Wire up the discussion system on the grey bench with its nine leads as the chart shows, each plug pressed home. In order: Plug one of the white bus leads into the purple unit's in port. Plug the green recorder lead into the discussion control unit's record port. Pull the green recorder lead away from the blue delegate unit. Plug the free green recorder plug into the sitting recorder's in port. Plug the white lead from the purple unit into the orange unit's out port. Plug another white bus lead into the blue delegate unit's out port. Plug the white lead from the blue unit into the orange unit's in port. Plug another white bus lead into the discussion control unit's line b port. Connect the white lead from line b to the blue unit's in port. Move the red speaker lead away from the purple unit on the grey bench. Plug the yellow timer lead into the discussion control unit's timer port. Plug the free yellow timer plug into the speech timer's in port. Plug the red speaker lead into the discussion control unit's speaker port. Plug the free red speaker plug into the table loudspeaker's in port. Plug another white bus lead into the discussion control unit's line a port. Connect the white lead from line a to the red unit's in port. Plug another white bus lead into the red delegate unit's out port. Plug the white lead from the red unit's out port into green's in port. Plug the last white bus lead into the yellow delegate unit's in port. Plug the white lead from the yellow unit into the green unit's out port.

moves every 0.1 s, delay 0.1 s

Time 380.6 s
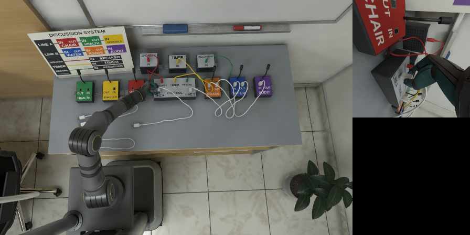C577 R478802357575567502499498600003t512528604i513551605m506538553e424714279

R503498500499499521500
R503498500499499521500
R503500499500500518500
R502503498500500511500t506525489i506473487m500500499
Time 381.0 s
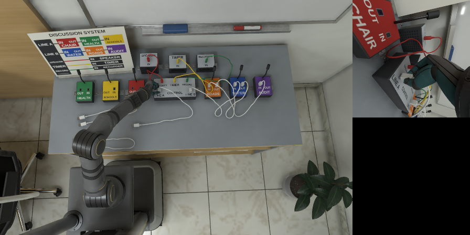C577 R478802357557582502499498600003t512529603i513551605m506538553e428711276

R500505497t506526488i506472486
R499507497t507529485i507469483
R499509498t507531484i507467481
R501510499
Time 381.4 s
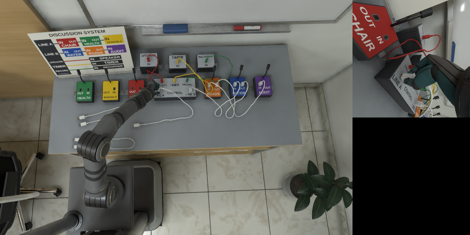C577 R478803356549587502499498600003t513529603i513551605m506538552e432711275

R500511499t506530484
R501513499
R501513499
R500512498
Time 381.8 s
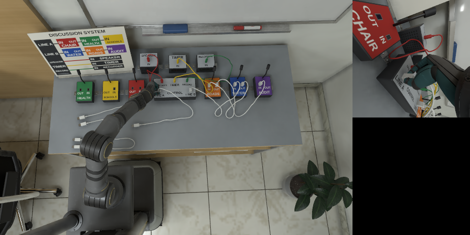C577 R478804357549587503499497600002t512530603i513551605m506538552e435711275

Rt505530484
R501509499
R501509499
hold
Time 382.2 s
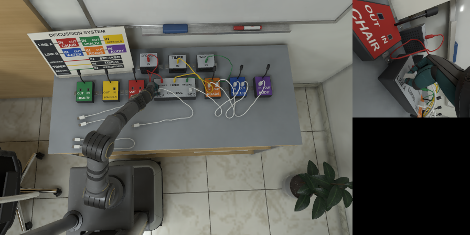C577 R478805356549587503499497600002t510530603i513552605m506538552e436711275

hold
R501500501500500500500
hold
R501501501
hold
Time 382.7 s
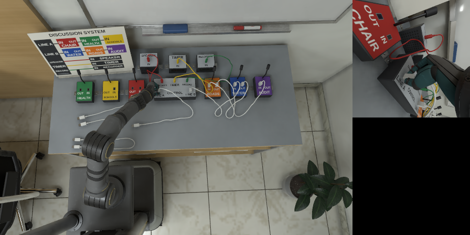C577 R478805357549587503499497600002t511530603i513551605m506538552e436711275

hold
R500500500
hold
hold
hold
R500500500
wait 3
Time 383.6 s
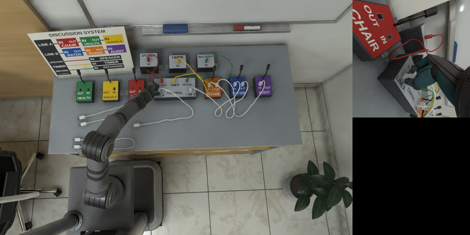C577 R478805357549587503499497600003t511529603i513551606m506538552e435711275

Rt504525489i505472486
Rt502510497i502489496
Rt500499500i500501500
hold
Rt500499500i499501500
Rt500498500i500501500
Rt501495500i500504500m500500501
Rt501493500i500506499m500499504
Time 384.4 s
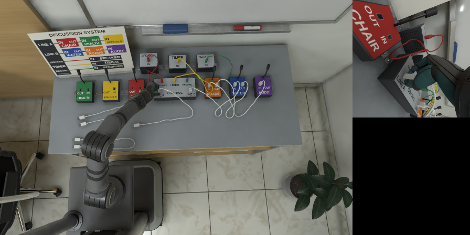C577 R478805356549587503499497600007t510527604i513554606m506538552e435711275

Rt502494501i500504500m499500506
Rt501497501i500501500m499500505
Rm500500505
Rm500499503
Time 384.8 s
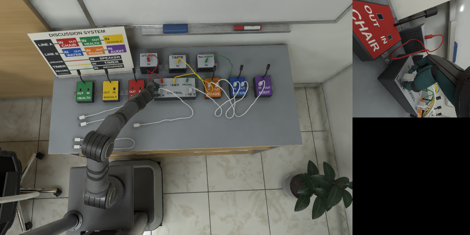C577 R478805356549587503499497600016t512520604i513559606m505537558e435711275

Rm500499503
R498492500t501500500m500500502
R495482500500500501500
R492466499501499507500
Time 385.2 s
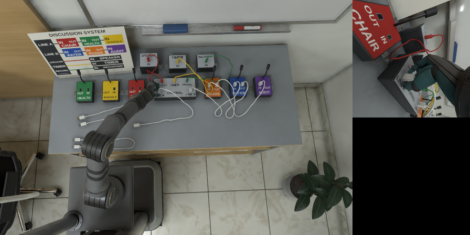C577 R478805356549587503499497600015t512520605i513559606m505536561e435711275

R489454496503498515500
R487451488504497523500
R486458477503496528500
R488477466502496530500
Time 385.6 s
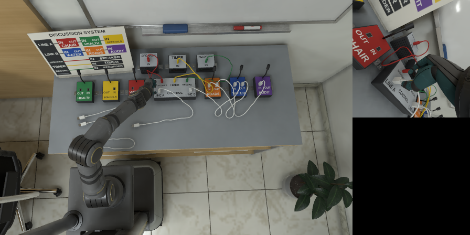C577 R474791355536593506497494600015t513520605i513559606m505537562e427706269

R490495458501495531500
R492510456499495531500
R494518458498494531500
R496523461497495530500e517509513
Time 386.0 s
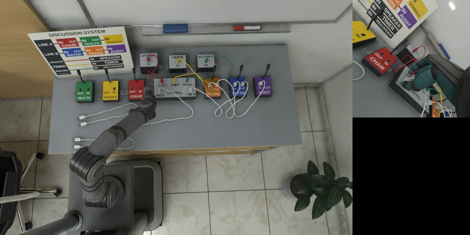C577 R469786342500600509495491599015t513520605i513559606m505537562e432701260

R497526463496495530500
R498528466495496530500
R498529468494496531500
R498531471493496531500
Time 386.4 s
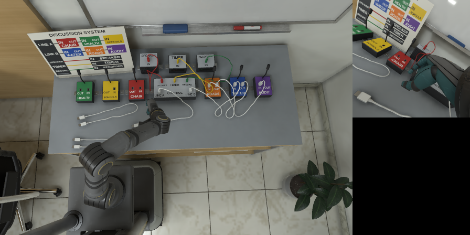C577 R466794329465594504492493599015t513520605i513559606m505537562e439705265

R497531473492497530500
R497529479493497526500
R497524485495498521500
R497518491497499513500
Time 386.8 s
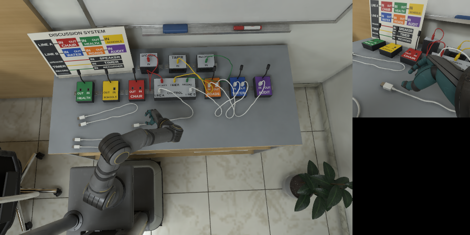C577 R465804319435576494489498599015t513520605i513559606m505537562e450716274

R497513495498500507500
hold
R499503500
hold
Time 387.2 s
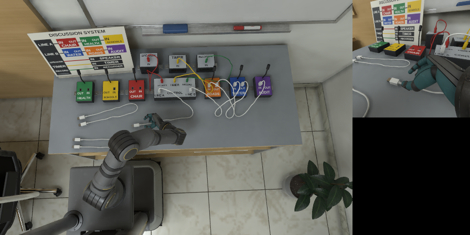C577 R463809317426567492489500599015t513520605i513559606m505537562e455722277

hold
R494505500500499500500
R488510499
R480516498499498500500
R476519497
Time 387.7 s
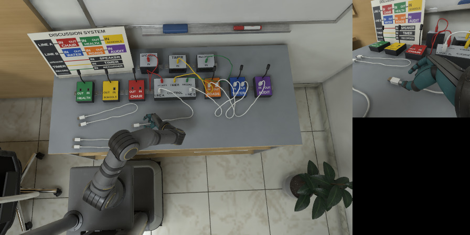C577 R462811316426567491488500599015t513520605i513559606m505537562e455722278

R478518497
R483516497500499500500
R490511499
R494507500
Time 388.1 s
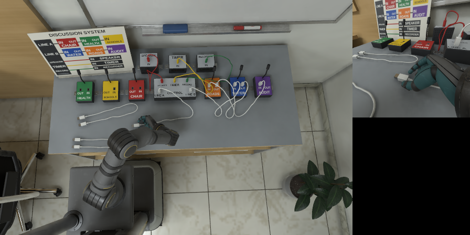C577 R454817315426567490487501599015t513520605i513559606m505537562e454723279

R497503500
hold
Rt499500500
hold
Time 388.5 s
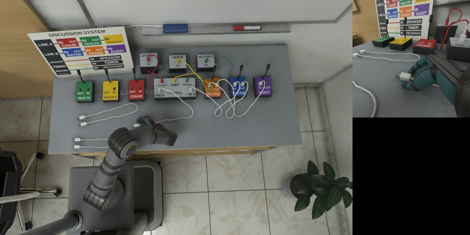C577 R453819315426567489486500599015t513520605i513558605m505537562e454724280

Ri499500500
Rt499503500i499497500
Rt499505500i500495500
Ri500494500
Rt499505500i500493500
Rt499505500i500493500
Rt499505500i500492499
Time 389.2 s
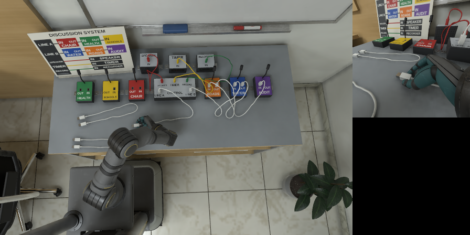C577 R453819315426567489486500599008t513525605i513555606m505537562e454724280

Rt500505500i501491499
Rt500504499i501492498
Rt500508497i501488496m500500498
Rt500513495i502484494m500500497
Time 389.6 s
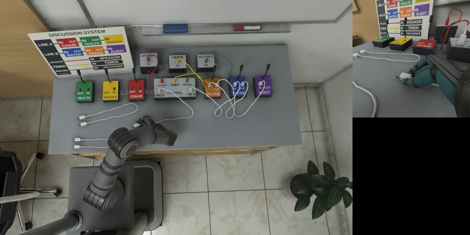C577 R453818315426567489486500599005t514527605i513552607m505537562e454724280

hold
Ri502486495m500500497
hold
hold
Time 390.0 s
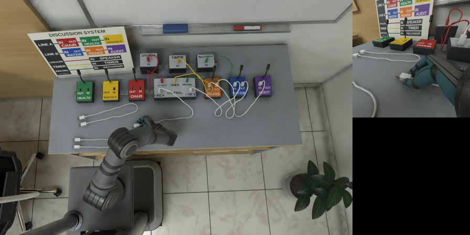C577 R453819315426567489486500599004t513527605i513550606m505537558e454724280

R500491503m500500497
R500480509500500497500
R499469517499500489500t501511497i502488496
R498465524497500479500t500507498i501492497m500500498
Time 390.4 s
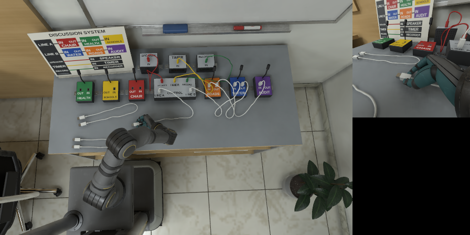C577 R453815317427568489486500599004t513527605i513550606m505537555e452722279

R496466529496500472500t500506499i501493498e454462479
R496468532496500469500t500507498
R496471534497500468500t501508498m500500501
R497473535498500468500t501509497i501491497
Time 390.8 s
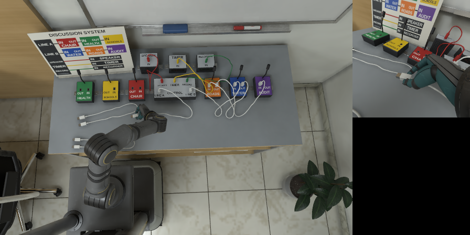C577 R452804327453587486487509599005t513526605i513551606m506537554e439710272

R497475536500499468500t501510497i502490497m500501500
R496478536501499468500t501511496i502488496m500501499
R496481536502499468500t501513496i502488496m500500498
R496483536504499469500i502486495
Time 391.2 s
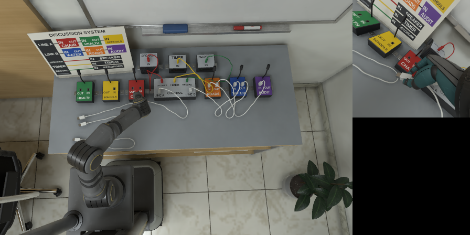C577 R452796339489598485491514599005t513527604i513550606m506538554e428704266

R497486536505498469500m500500499
R497490536505498469500
R497496536506499468500
R497502535507500468500
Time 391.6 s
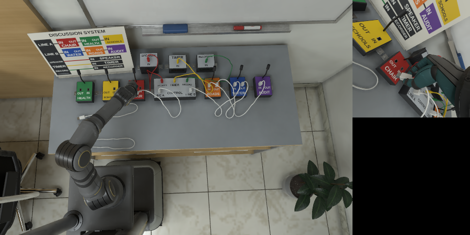C577 R452791351526596491494511599005t513527604i513550606m506538553e418705266

R498512531508500468500
R498520525507500470500
R499525516506500474500
R500525508505501480500
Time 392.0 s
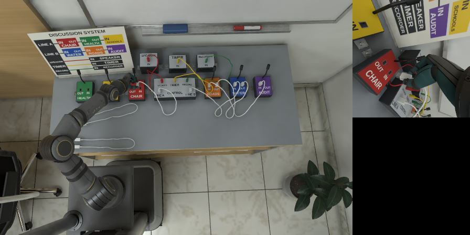C577 R452795362558581499497504600005t513527604i513550606m506538553e400716274

R502521502503501488500
R502515500t501511497i502489496
R502508499t501507498i501492497
Ri501494498m500500501
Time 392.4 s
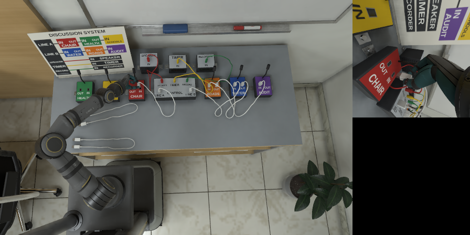C577 R452801364569572502498500600005t513527604i513550606m506538553e387729277

Rm500500502
hold
hold
hold
R501500500
